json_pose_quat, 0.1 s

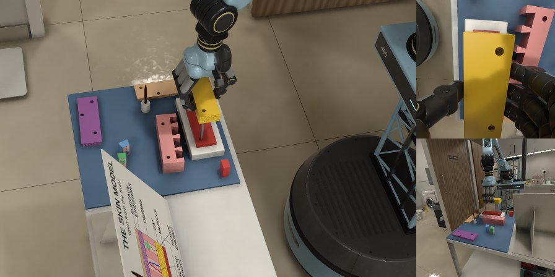R 700 4 979, 2 0 -100, 100 3 2, 48, tips 0 -37 176, 30 35 178, 0 34 178, -30 34 178. Camera 1026 1064 2237, -19 -58 -79, -97 22 7
{"arm": {"position": [0.700, 0.004, 0.979], "rotation": [0.008, 0.698, 0.716, 0.008], "gripper": 0.048, "thumb": [0.000, -0.037, 0.176], "index": [0.030, 0.035, 0.178], "middle": [0.000, 0.034, 0.178], "ring": [-0.030, 0.034, 0.178]}}

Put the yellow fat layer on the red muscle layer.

{"arm": {"position": [0.701, 0.004, 0.976], "gripper": 0.034, "thumb": [0.000, -0.017, 0.169], "index": [0.030, 0.024, 0.176], "middle": [0.000, 0.023, 0.176], "ring": [-0.030, 0.024, 0.176]}}
